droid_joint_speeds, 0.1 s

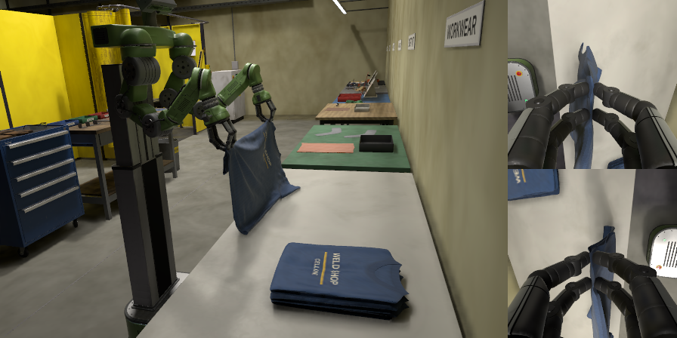R joints 19 -35 88 78 126 149 -75, 458 -301 1146, 32 0 -95, -95 2 -32, 0, tips 18 -8 147, 18 7 146, -18 8 147, -18 -7 148. L joints 18 -31 85 76 126 149 -77, 474 296 1146, 32 0 -95, 95 -3 32, 0, tips 18 6 146, 18 -10 146, -18 -10 146, -18 6 147. Torso joints 838. Base. Camera 932 -1580 1448, -27 92 -28, 96 27 -5

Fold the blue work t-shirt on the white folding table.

[0.12, -0.27, 0.08, 0.30, 0.06, 0.03, -0.11, 1.00, 0.000, 0.000, 0.000, 0.000, 0.000, 0.000, 0.000, 0.000, 0.000, 0.000, 0.000, 0.000, 0.03, -0.36, 0.08, 0.41, -0.04, 0.00, -0.02, 1.00, 0.000, 0.000, 0.000, 0.000, 0.000, 0.000, 0.000, 0.000, 0.000, 0.000, 0.000, 0.000, 0.000, 0.000, 0.000, 0.00]
